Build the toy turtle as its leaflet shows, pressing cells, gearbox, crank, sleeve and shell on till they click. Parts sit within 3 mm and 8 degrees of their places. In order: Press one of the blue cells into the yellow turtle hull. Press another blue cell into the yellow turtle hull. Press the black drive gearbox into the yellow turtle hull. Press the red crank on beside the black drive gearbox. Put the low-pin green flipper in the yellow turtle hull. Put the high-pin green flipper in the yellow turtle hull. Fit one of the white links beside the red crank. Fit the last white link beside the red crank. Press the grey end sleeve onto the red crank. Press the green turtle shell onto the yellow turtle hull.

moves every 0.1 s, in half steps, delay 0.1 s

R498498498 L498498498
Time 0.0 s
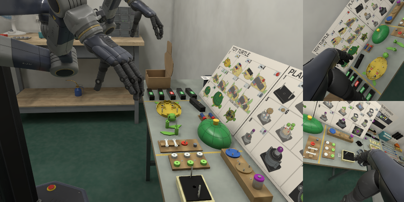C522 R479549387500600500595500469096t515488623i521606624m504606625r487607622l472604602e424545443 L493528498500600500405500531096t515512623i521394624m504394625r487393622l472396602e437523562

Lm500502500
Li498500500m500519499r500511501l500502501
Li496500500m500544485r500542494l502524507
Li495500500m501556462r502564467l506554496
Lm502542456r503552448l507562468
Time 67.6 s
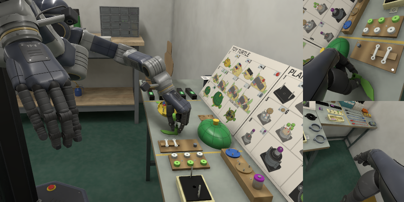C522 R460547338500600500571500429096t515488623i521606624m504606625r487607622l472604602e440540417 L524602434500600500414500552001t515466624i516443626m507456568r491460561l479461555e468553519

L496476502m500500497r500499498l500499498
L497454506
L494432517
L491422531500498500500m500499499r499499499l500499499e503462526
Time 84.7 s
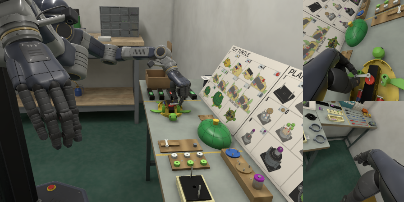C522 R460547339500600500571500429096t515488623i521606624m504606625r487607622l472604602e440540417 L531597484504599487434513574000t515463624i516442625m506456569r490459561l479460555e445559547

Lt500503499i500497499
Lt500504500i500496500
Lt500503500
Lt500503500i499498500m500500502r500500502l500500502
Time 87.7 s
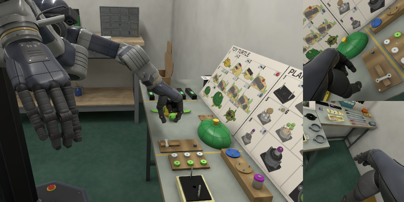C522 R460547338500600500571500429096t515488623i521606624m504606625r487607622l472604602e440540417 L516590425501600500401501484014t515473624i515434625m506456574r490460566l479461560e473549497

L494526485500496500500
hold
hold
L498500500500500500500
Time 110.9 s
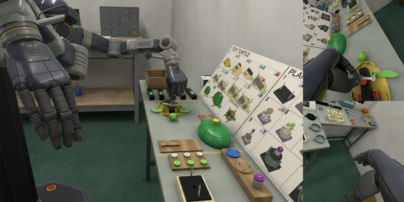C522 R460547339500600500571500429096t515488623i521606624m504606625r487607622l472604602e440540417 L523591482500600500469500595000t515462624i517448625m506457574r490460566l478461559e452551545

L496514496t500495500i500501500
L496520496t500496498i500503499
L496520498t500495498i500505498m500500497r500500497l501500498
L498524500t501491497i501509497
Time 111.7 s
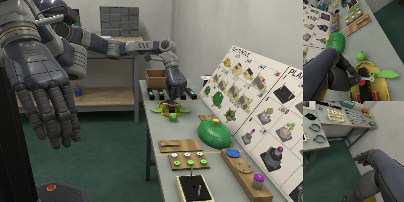C522 R460547338500600500571500430096t515488623i521606624m504606625r487607622l472604602e440540417 L523593481501600499468501595000t514460625i517449625m506456570r490460562l479461556e452553544

Lm500500497r500500497l500500498
hold
L496516502m500500497r500499497l500499498
L496504502e500492504
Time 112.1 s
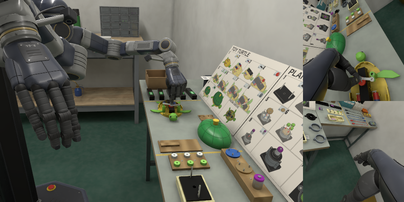C522 R460547338500600500571500429096t515488623i521606624m504606625r487607622l472604602e440540417 L523593481501600500468501595000t514460625i517449625m506456567r491460559l479461554e452553544

L498490500m500500497l500499498
L498478500m500499498r499499499
L496466500r499499499l500499499
L496464500m500499499
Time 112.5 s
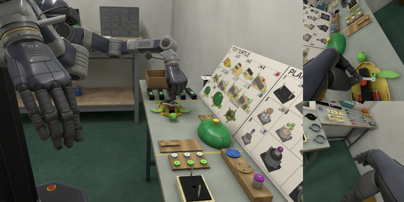C522 R460547339500600500571500429096t515488623i521606624m504606625r487607622l472604602e440540417 L523591481500600500469500595000t514459624i517449625m506456564r490459557l479460552e452551545

L496472498r500499499l500499499
Lr500499499
Lr500499499
hold
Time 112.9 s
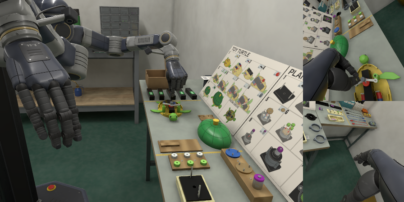C522 R460547339500600500571500429096t515488623i521606624m504606625r487607622l472604602e440539417 L523586482500600500469500595000t514459624i517449625m506455563r490458556l478458551e453549546

Lt501495498i501505498
Lt501497499i501501500
Lt500509501i499486503m500503510
Lt500526503i500468503m499494539r500501502l500501501
Lt501539502i503455500m499461559r500502506l500501503
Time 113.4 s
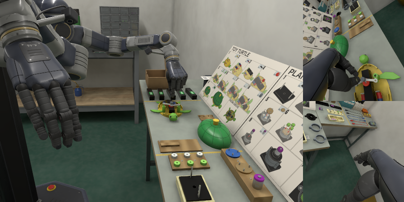C522 R460547339500600500571500429096t515488623i521606624m504606625r487607622l472604602e440539417 L523586482500600500469500595000t515463625i517442627m506458568r490457556l478458550e453549546

Lt501541498i505461497m500444550r500501506l500501505
Lt501530496i506473495m501449524r500501505l501501505
Lt500517496i503488497
Li503491497m501485499r500500502l500500502
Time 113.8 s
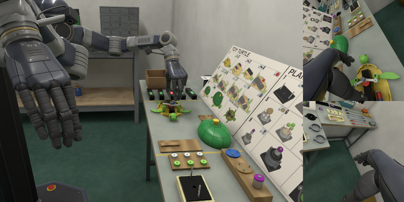C522 R460547339500600500571500429096t515488623i521606624m504606625r487607622l472604602e440539417 L523586482500600500469500595090t516508624i522401626m506404626r490459562l478460556e453549546

Li502494498r500500502l500500502
Lr500500502
Lr500500502
L500494496500498500500t500490501i500505500m500507500r500501502l501501502
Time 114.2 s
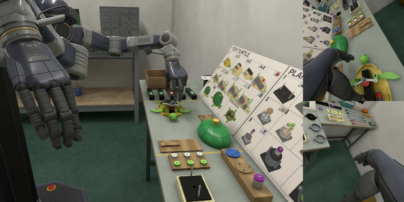C522 R460547339500600500571500429096t515488623i521606624m504606625r487607622l472604602e440539417 L523586482500600500469500595096t515512623i524397625m506394625r490459564l478460558e453549546

L507486487500492500500t500483501i500511500m500513500
L519480470500484498500m500513500
L534486446500472498500t500487500m500512500
L548494428500462500500t500486500i500507499m500512500e543480457
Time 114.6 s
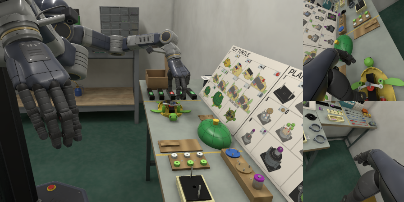C522 R460547339500600500571500429096t515488623i521606624m504606625r487607622l472604602e440539417 L526584477500600500460500592074t515496624i523408626m506406625r490460566l479461560e454547544

L555498419500458500500t500485500i500512500m500512500e548472448
L559498417502454500500t500488500i500512500m500512500
L559498415500454498500t500497500i500512500m500512500
L557498415500454498500t500499500i500505500m500505500
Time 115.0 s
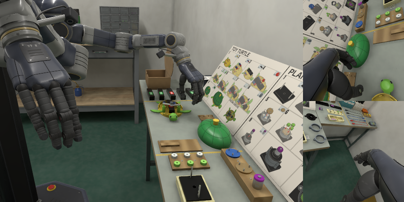C522 R460547339500600500571500429096t515488623i521606624m504606625r487607622l472604602e440539417 L539583460499600500433499574045t515481624i524420625m506421625r490460566l479461560e464542534

L557496417500454498500t500499500i500505500m500505500
L557496417500454498500t500498500i500504500m500502500e539470397
L554498423502456498500t500496499m500503499r500499499e530468392
L547498432502462498500t500501500i500501500m500501500r500499500
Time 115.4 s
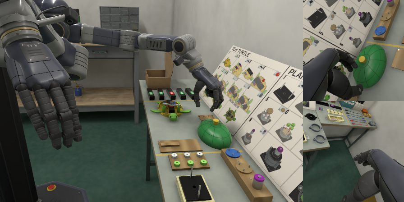C522 R460547339500600500571500429096t515488623i521606624m504606625r487607622l472604602e440540417 L552583442499600500412499548038t515480624i523427625m506427625r490460566l479461560e474537514

L533496450500472498500t500495500i500503500m500503500r500500499
L521498469500482498500t500501501i501500500m500499501r500500501
L509498489i501500500
Lt500502500i500499500
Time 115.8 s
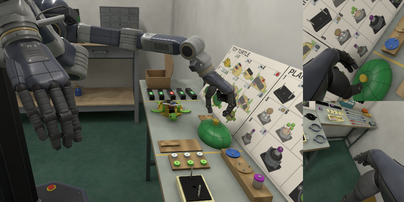C522 R460547338500600500571500429096t515488623i521606624m504606625r487607622l472604602e440540417 L559583433499600500405499531034t515478624i524429625m506429625r490460566l479461560e477533496

hold
Lr500500499
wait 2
L496500500500498500500
hold
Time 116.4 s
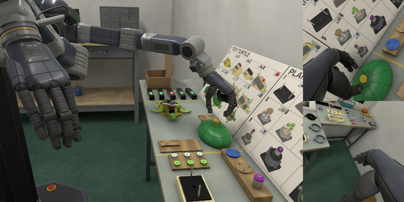C522 R460547338500600500571500429096t515488623i521606624m504606625r487607622l472604602e440540417 L559583433500600500405500531036t515479624i524428625m506427626r490460566l479461560e477533496

hold
L494520499
L494538497
L494540497
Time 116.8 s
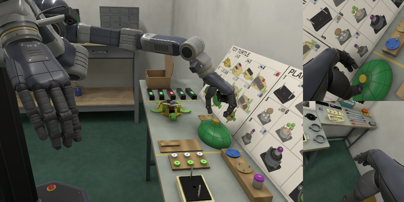C522 R460547338500600500571500429096t515488623i521606624m504606625r487607622l472604602e440539417 L559585433500600500405500530036t515479624i524428625m506427626r490460566l479461560e477534496

L496530498
L496516498
L496504500
hold
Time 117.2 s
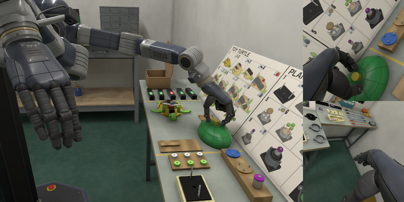C522 R460547338500600500571500429096t515488623i521606624m504606625r487607622l472604602e440540417 L559592432500600500405500530036t515479624i524428625m506427626r490460566l479461560e476537495

Lt500496500i500504500m500505500
Lt500495500i500505500
L498498500i500505500m500506500
Lt500496500i500505500m500506500
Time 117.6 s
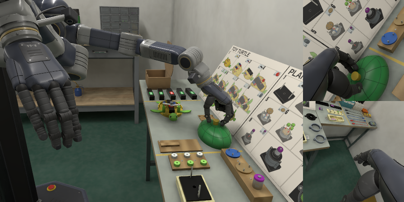C522 R460547338500600500571500429096t515488623i521606624m504606625r487607622l472604602e440540417 L559592432500600500405500530029t515475624i524432625m506432626r490460566l479461560e476537495

Lt500496500i500505500m500506500
Li500505500m500506500
Lt500496500i500505500m500506500
Lt500496500i500505500m500506500
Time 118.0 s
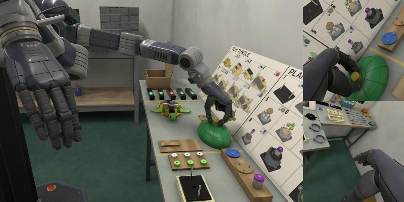C522 R460547338500600500571500429096t515488623i521606624m504606625r487607622l472604602e440540417 L559592432500600500405500530019t515472624i524437626m506438626r490460566l479461560e476537495

Lt499496500i500506500m500506500
Lt499500500i500506500m500501499
Lt500495499i499502499m500503498
Lt501488497i499503498m500505497r500500498l500500498
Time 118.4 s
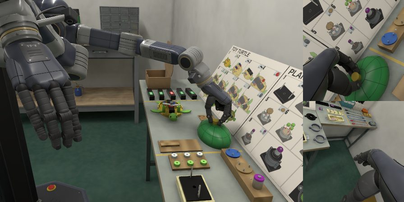C522 R460547338500600500571500429096t515488623i521606624m504606625r487607622l472604602e440540417 L559592432500600500405500530014t515471625i524442626m506442626r490460566l479461560e476537495

Lt502484495i499504497m499506497r500500497
Lt501488496i499504498m499505498l501500497
Lt501489497i499506498m499507498r500500497
Lr500500497l501499497
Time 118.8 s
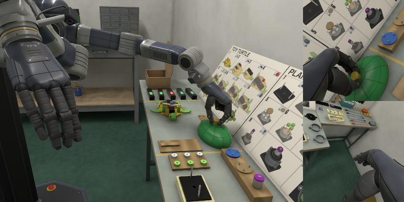C522 R460547338500600500571500429096t515488623i521606624m504606625r487607622l472604602e440540417 L559592432500600500405500530011t515467624i524441625m506443625r490460563l479461557e476537495

Li499507498
Lt501488496r500500497l500500498
Ll500500498
L496494500t501487496r500499497l500500498
L496474502m500506497l500499498
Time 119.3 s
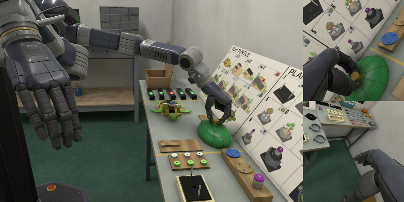C522 R460547338500600500571500429096t515488623i521606624m504606625r487607622l472604602e440540417 L559592432500600500405500530010t516468624i524442625m506444626r490460560l479460554e476537495

L493450507i498507498l500499498e503476510
L488426517r499499498e503460528
L477416531500502500500t501487496l500499499
L462438557500504500500t501486496m500507497r499499499
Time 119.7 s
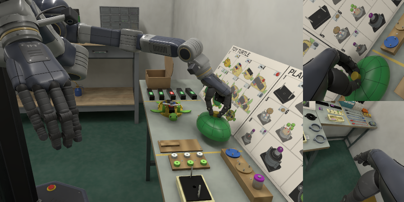C522 R460547338500600500571500429096t515488623i521606624m504606625r487607622l472604602e440539417 L558583434500600500405500530010t516468624i524442625m506444626r490459557l479459552e477532499

L449470578500504500500t501485495i499508497r500498499
L442492591500504500500
L440498593500506502500e465510603
L440500591500506502500t501485496i498508497m499508496e459512595
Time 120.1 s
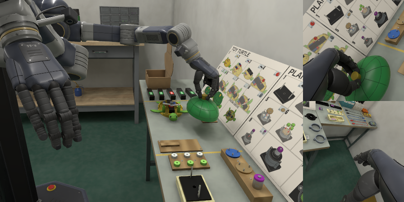C522 R460547338500600500571500430096t515488623i521606624m504606625r487607622l472604602e440539417 L549574447501600500405501533010t516468624i524442625m506444626r490457556l478459551e473531520

L442500591500506502500e450512592
L442500591500506502500e443514587
L440500591500506502500e437514582
L442500587500506502500e434512574
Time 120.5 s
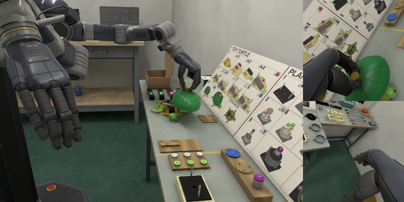C522 R460547339500600500571500429096t515488623i521606624m504606625r487607622l472604602e440539417 L535574469501600500407501537009t516467624i524442625m505444625r490457556l478459551e462533540

L447502581e435512564
L459510561500504502500
L474516537
L488512515
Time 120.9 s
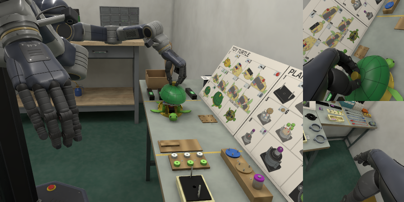C522 R460547339500600500571500430096t515488623i521606624m504606625r487607622l472604602e440540417 L524575486500600500408500540009t516467624i524442625m505444625r490457556l478459551e448536554

hold
hold
hold
hold
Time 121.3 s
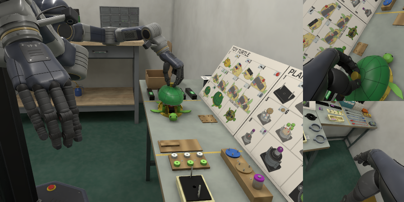C522 R460547339500600500571500429096t515488623i521606624m504606625r487607622l472604602e440540417 L523577488500600500409500541009t516467624i524442625m505444625r490457556l478459551e446537556

hold
L500512500
L500528500500498498500
L500534500
L500530500
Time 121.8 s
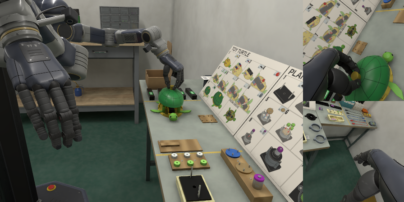C522 R460547339500600500571500429096t515488623i521606624m504606625r487607622l472604602e440540417 L523581488500600500408500540009t516467624i524442625m505444625r490457556l478459551e445539555

L498526500
L498522498e500506498
L498520498
L498518498
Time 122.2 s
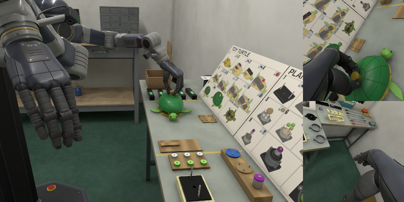C522 R460547339500600500571500429096t515488623i521606624m504606625r487607622l472604602e440540417 L523587488500600500408500540009t516467624i524442625m505444625r490457556l478459551e444543555

hold
L496502500
Lt500485495m500506497
hold
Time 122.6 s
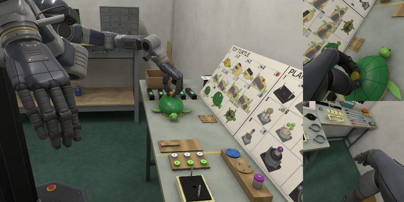C522 R460547339500600500571500429096t515488623i521606624m504606625r487607622l472604602e440540417 L523589488500600500408500540009t516468624i524442625m505445625r490457556l478459551e444544555

L498500498
Lt501482494i498510497m500507497
L498508498t501479492i497512496m500509496
L498514498t501478492
L498522500
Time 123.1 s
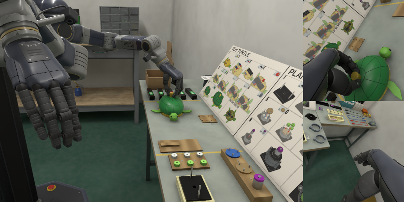C522 R460547339500600500571500430096t515488623i521606624m504606625r487607622l472604602e440540417 L523589488501600500408501540009t515468624i524443625m505445625r490457556l478459551e444544555

L498528500
L498528500t502478492i498510496m500509495
L498526500
L498518500
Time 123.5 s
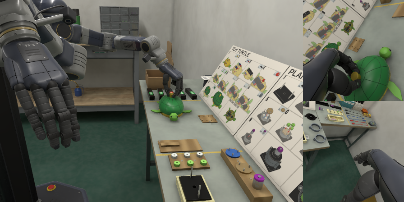C522 R459547338500600500571500429096t515488623i521606624m504606625r487607622l472604602e440540417 L524590488502600499408502540009t515468624i524443625m505446624r490457556l478459551e444545555

L496508500
L496500500
L496492500
L498490500
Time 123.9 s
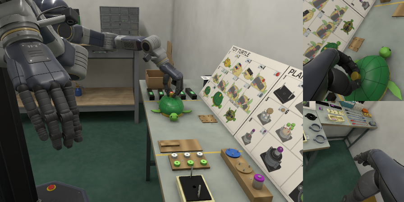C522 R460547339500600500571500430096t515488623i521606624m504606625r487607622l472604602e440540417 L523589488500600500408501540009t515468624i524443625m506445625r490457556l478459551e444545555

hold
hold
hold
hold
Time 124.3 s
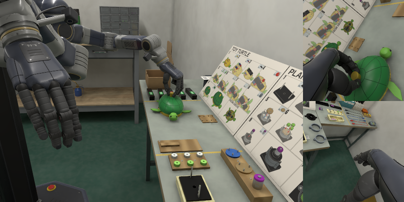C522 R460547339500600500571500429096t515488623i521606624m504606625r487607622l472604602e440540417 L524589489500600500408500540009t515467624i524442625m506445625r490457556l478459551e444544555

L498500498
L498504498t501484495i498509497m500508496
Lt500494499i499503499m500503499
Lt500501500i500499500m500499500
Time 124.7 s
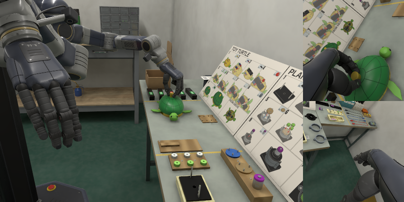C522 R460547339500600500571500429096t515488623i521606624m504606625r487607622l472604602e440539417 L524589488500600500408501540009t515468624i524442625m506445625r490457556l478459551e444544555

Lt500501500i500498500m500497500
Lt500502500i500496500m500496500
Lt500503499i500496500m500495500
Lt500511499i500488500m500485500r500502504l500500503
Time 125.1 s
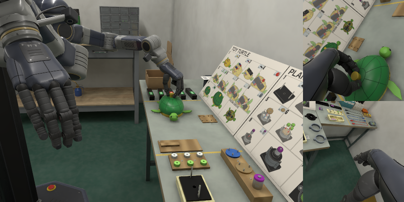C522 R460547339500600500571500429096t515488623i521606624m504606625r487607622l472604602e440540417 L524589488500600500408500540014t515470624i524440625m506442625r490457556l478459551e444545555

Lt500509500m500488500r500501503l500501503
Lt500505500r500502507l501502506
Lr500501504
L498496498t500499500r500500504l500500503
